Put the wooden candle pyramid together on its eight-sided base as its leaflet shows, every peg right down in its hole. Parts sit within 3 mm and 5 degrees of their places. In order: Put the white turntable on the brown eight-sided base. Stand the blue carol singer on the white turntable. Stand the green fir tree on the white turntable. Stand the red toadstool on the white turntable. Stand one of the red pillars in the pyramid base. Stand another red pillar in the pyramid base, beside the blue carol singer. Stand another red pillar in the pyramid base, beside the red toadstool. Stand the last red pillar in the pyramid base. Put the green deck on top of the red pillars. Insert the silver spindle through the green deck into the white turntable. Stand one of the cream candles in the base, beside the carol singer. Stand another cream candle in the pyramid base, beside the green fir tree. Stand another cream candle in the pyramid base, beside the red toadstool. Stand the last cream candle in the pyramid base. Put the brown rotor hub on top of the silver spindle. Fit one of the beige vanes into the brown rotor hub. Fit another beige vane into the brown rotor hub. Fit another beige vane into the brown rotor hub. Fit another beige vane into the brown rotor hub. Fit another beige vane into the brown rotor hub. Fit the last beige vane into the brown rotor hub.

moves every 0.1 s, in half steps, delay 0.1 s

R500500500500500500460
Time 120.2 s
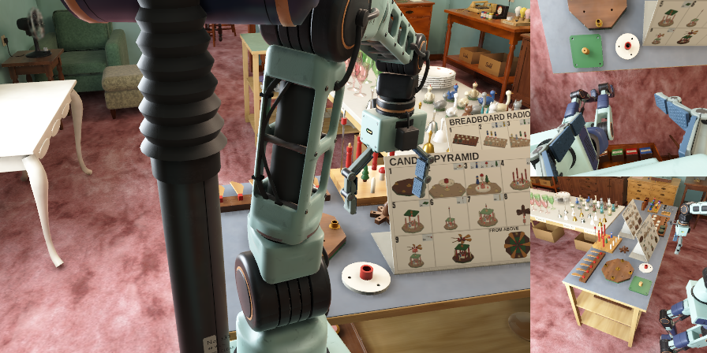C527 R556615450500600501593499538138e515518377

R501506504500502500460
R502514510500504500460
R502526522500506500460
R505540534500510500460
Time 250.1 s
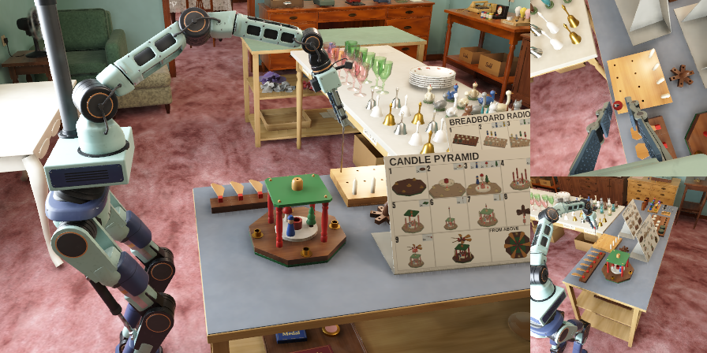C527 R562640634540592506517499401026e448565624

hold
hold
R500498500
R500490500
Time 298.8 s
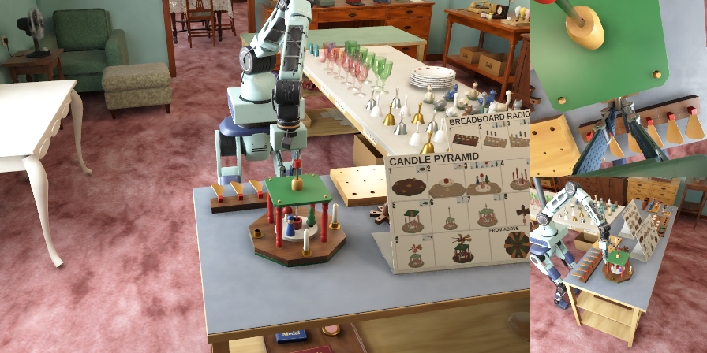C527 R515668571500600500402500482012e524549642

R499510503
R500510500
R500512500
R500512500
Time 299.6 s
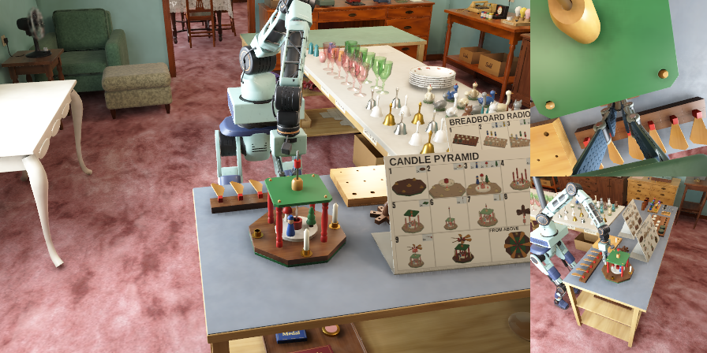C527 R515673571500600498402499483012e525551641

R500508500
R500500500
hold
hold
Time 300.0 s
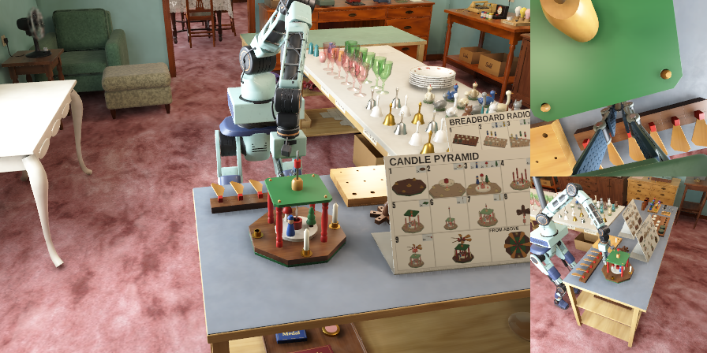C527 R515674571500600498402500483012e525551641

hold
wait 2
R500500500500500500516
hold
hold
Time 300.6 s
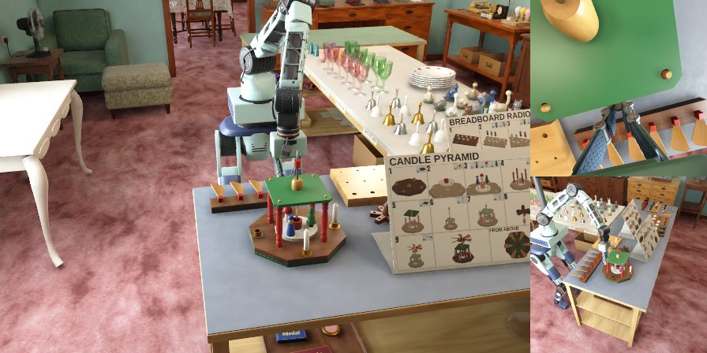C527 R515674571500600498402499483016e525551641

hold
hold
R502490499
R502476499
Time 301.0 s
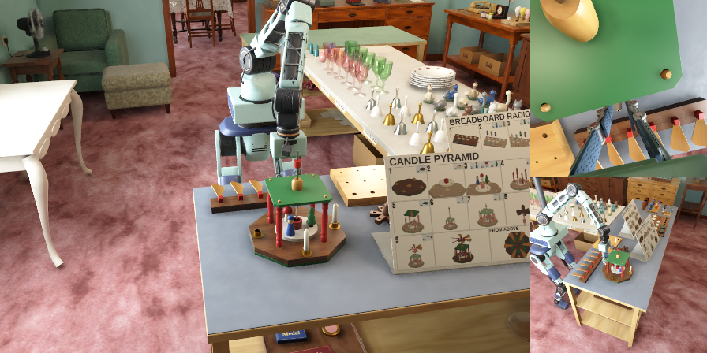C527 R515674571500600498402499483028e525551641

R500460500
R500448500
R518436505500496500500
R541434513500492500500
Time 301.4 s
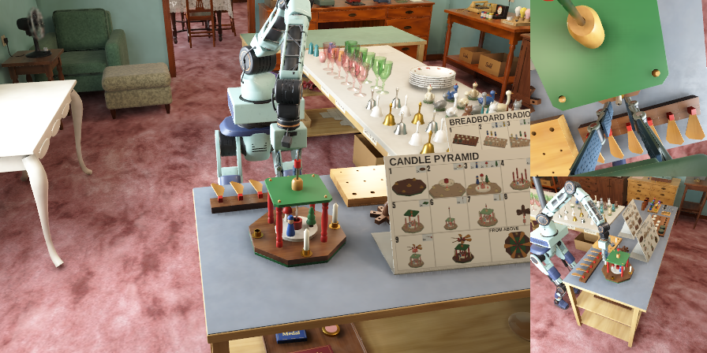C527 R515666571500600498402499483028e524547644

R569450522500488500500
R587474530502482499500
R599492531503478501500
R604500533503476501500e538502527
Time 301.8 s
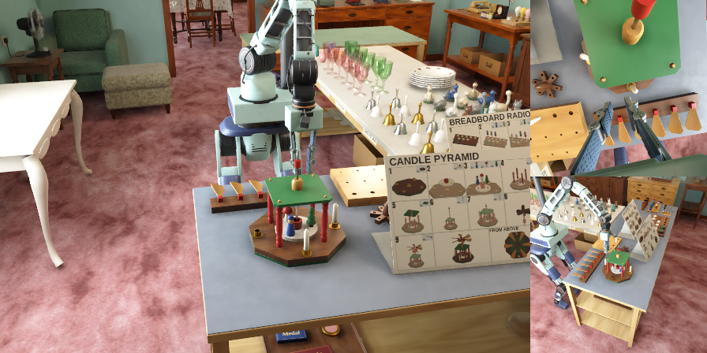C527 R526656574500600498403500475028e527542652

R599506533500474500500e538506523
R602508534500470500500
R602508534502470499500
R601508532502472499500
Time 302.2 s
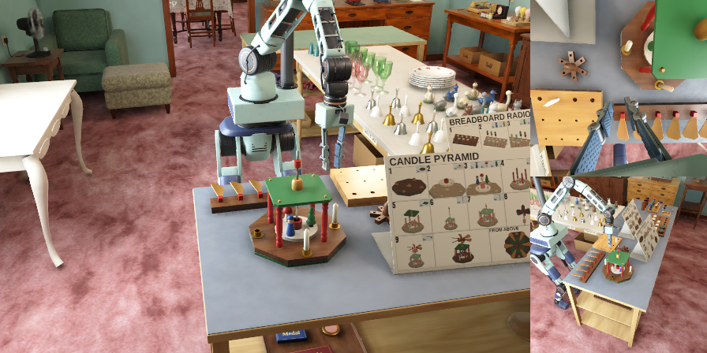C527 R551656583500600499411499454028e535543658

R601508532501472497500
R602510534501472497500
R601512532500474500500
R601516530500476500500e544530511
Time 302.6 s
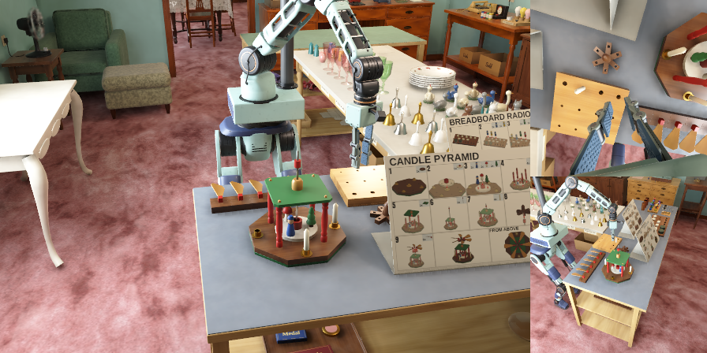C527 R574658590500600500423500436028e542546660

R592522530500480500500e542534510
R579528527500484500500e535534504
R556530517501490497500e526528500
R535530511501494497500
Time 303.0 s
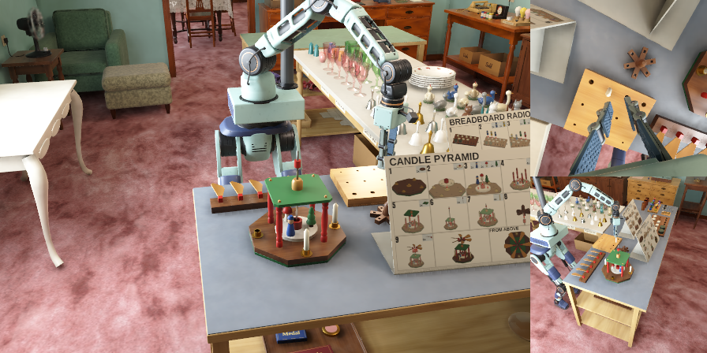C527 R594662597499600500434499425028e551554662

R515522504
R507512501
hold
R500502500
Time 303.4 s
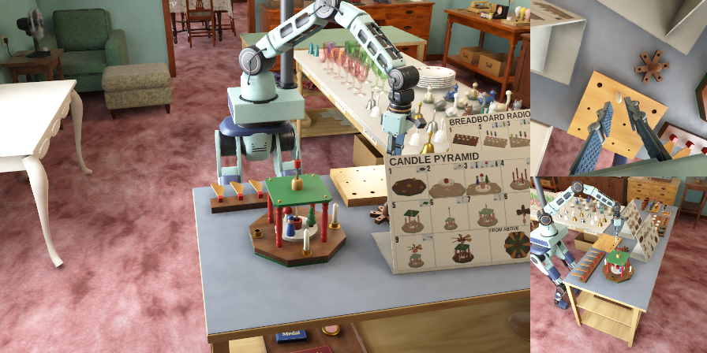C527 R599667598500600500436500423028e554557661

hold
hold
hold
R498512501
R498528501
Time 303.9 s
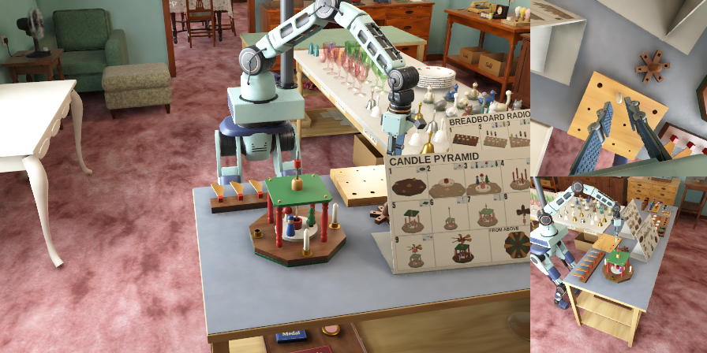C527 R599668598500600500436500423028e554557661

R500544500497500499500
R500550500
R500538500
R499520498500500500500
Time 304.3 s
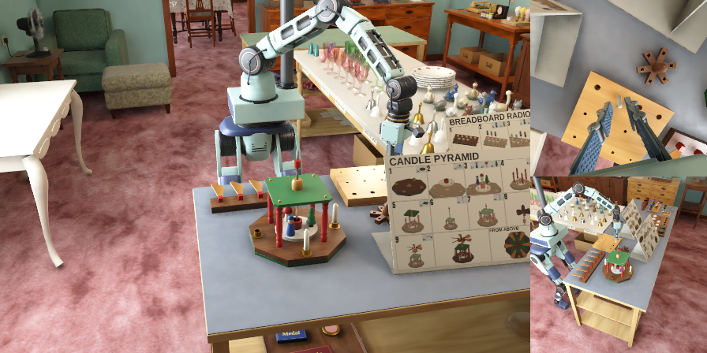C527 R599676598501600499436500423028e555561660

hold
R500502500500500500478
R500500500
hold
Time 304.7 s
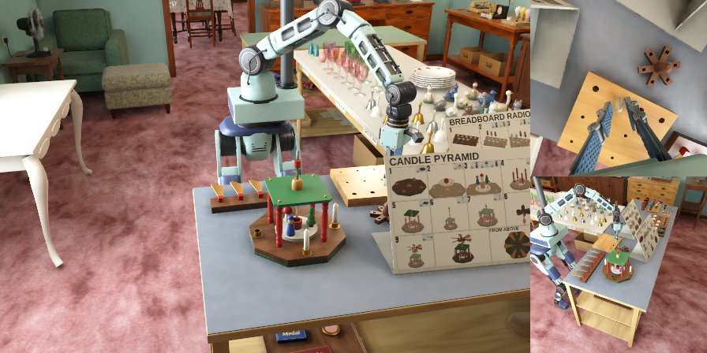C527 R599679598501600499436500423028e556562659

hold
hold
hold
R500498500
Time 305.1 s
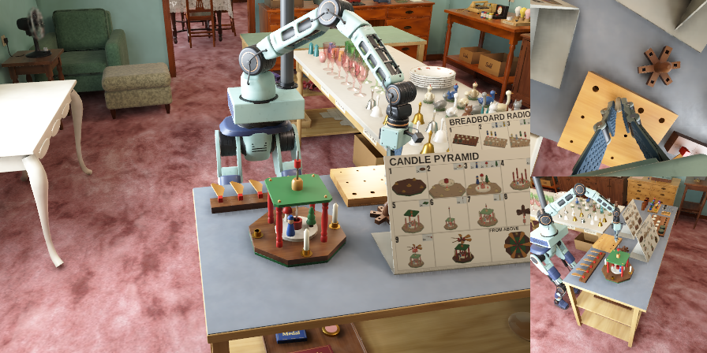C527 R599679598501600499436500423012e556562659

R500490500
R500478500
R500462500
R493454499
